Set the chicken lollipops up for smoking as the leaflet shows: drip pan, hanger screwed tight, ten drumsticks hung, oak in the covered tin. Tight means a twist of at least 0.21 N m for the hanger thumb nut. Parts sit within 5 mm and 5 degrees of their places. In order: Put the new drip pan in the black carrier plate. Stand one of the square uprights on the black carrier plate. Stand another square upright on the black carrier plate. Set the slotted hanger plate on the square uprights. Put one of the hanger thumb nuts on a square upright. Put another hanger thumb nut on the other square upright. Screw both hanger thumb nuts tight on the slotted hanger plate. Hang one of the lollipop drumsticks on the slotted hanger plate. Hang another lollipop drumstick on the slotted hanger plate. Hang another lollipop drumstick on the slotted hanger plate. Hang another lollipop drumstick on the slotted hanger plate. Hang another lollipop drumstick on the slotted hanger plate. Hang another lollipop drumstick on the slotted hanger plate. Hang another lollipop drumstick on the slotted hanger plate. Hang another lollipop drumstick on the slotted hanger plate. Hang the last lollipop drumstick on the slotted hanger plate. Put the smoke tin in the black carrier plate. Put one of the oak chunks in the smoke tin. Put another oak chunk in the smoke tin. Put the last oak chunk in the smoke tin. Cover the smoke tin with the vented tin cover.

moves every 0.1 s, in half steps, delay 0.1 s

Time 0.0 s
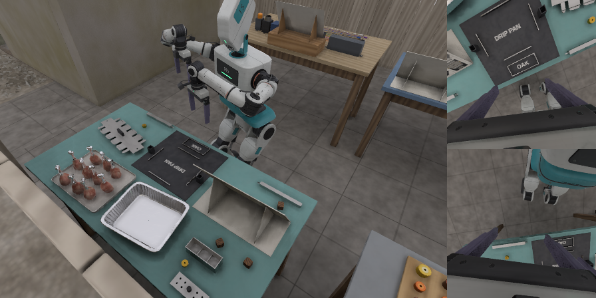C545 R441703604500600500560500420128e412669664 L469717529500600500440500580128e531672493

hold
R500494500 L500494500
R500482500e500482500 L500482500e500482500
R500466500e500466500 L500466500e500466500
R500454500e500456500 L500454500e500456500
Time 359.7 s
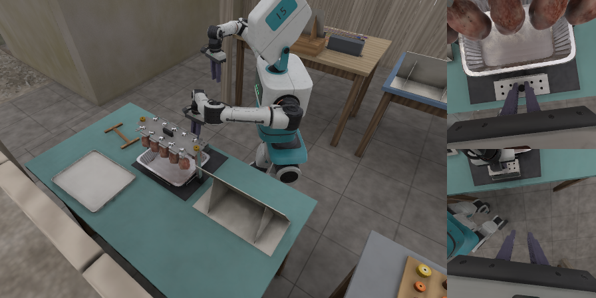C545 R489700590500600500437501578033e526649654 L459756525486597482419500558017e492667470

L500512500
L500514500499500498500
L500500500500500500500
hold
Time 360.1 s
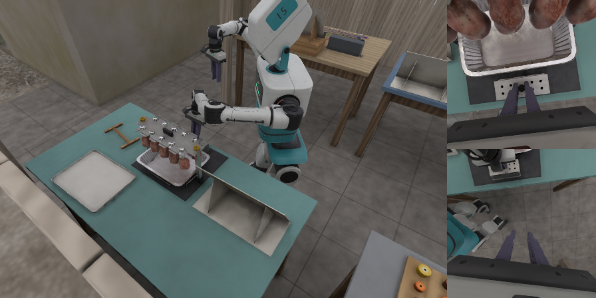C545 R489699590500600500437500578033e526649654 L459756525486597481419500558017e492668470

hold
hold
hold
hold
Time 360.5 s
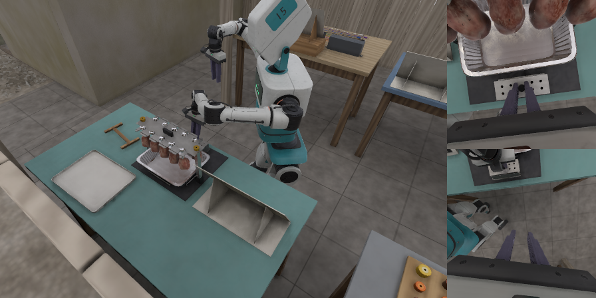C545 R489699590500600500437501578033e526649654 L459756525486597481419500558017e492668470

L501490502499500498500
L502484503
L502486503
hold
hold
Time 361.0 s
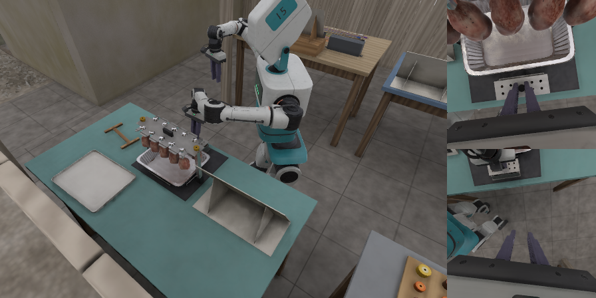C545 R489699590500600500437501578033e526649654 L460754526487597481419501558017e492666470

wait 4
L499506498
L498512497503500500500
L499510498
hold
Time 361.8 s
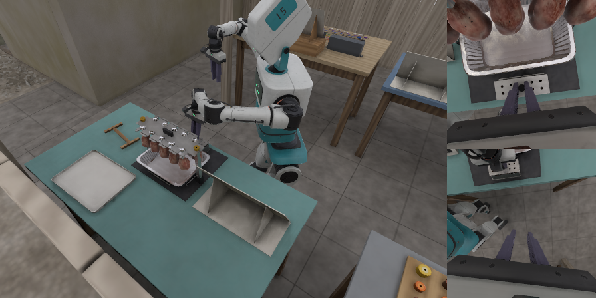C545 R489700590500600500437501578033e526649654 L459755525487597482419500558017e492667470

hold
hold
L498502501
L498506501
L500510500
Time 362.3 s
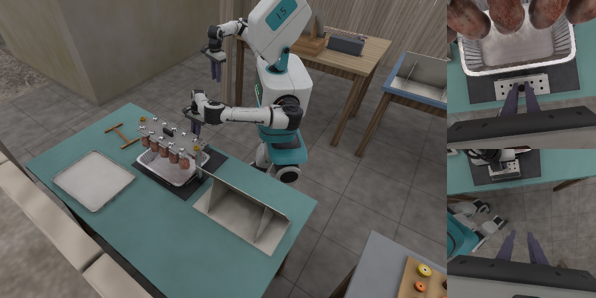C545 R489699590500600500437500578033e526649654 L459756525487598482419500558017e492668470

L500512500
L500512500
hold
hold
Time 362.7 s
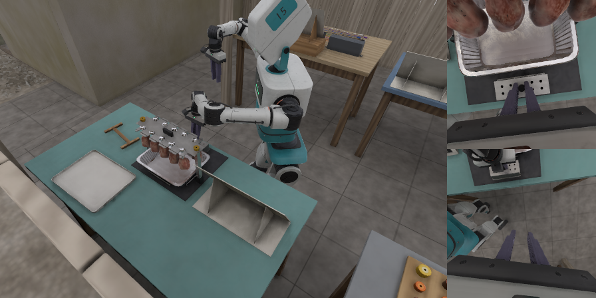C545 R489699590500600500437500578033e526649654 L459758525487598482419500558017e492669470

L500500500
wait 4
L500500500500500500517
hold
hold
hold
